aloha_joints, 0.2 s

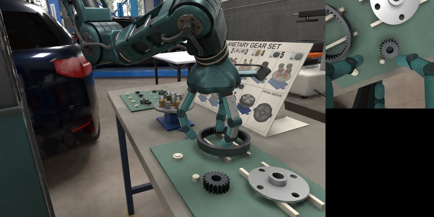R joints 73 25 83 43 -110 95, 272 -383 112, 0 1 -100, -90 -44 -1, 62, tips 0 -39 153, 34 20 152, -34 20 152. Torso joints 843. Base. Camera -18 -715 318, 45 83 -32, 87 -49 -5
[1.273, 0.433, 1.455, 0.747, -1.914, 1.666, 0.42, 0.000, -0.039, 0.153, 0.034, 0.020, 0.152, -0.034, 0.020, 0.152, 0.843, 0.000, 0.000, 0.000]

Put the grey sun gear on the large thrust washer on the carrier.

[1.308, 0.478, 1.271, 0.714, -1.833, 1.533, 0.42, 0.000, -0.039, 0.153, 0.034, 0.020, 0.152, -0.034, 0.020, 0.152, 0.843, 0.000, 0.000, 0.000]
